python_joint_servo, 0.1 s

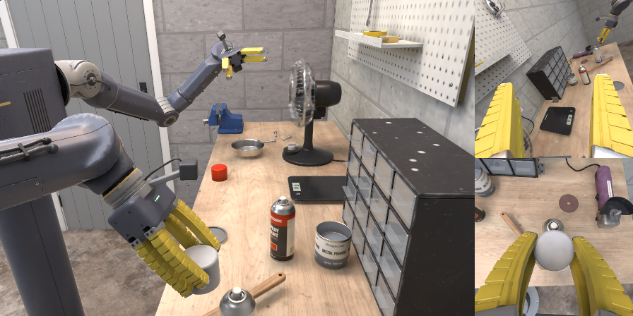R joints 92 44 -94 115 -147 81 42, 667 -180 202, 60 14 -79, 23 -97 0, 54. L joints 1 60 45 100 -81 88 -88, 470 556 401, 68 -73 -7, -70 -62 -36, 110. Camera 878 -536 553, -35 85 -39, 93 37 -3
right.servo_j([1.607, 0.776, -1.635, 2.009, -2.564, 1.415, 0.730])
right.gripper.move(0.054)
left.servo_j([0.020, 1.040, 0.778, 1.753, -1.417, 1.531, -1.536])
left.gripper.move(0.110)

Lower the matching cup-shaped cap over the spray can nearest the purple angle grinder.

right.servo_j([1.600, 0.750, -1.628, 1.951, -2.548, 1.396, 0.706])
right.gripper.move(0.038)
